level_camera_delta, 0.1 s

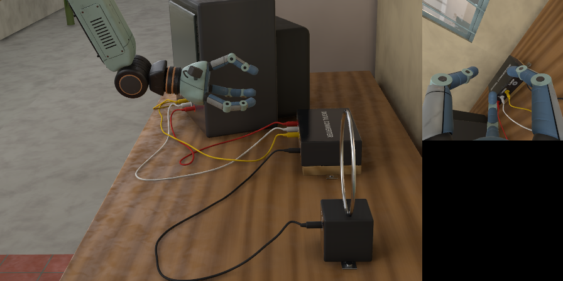R 61 371 1287, 99 14 -6, -14 99 1, 60, tips 0 -38 146, 33 19 147, -33 19 147. Base. Camera 569, -2 35 94, 100 6 0

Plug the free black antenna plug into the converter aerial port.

done
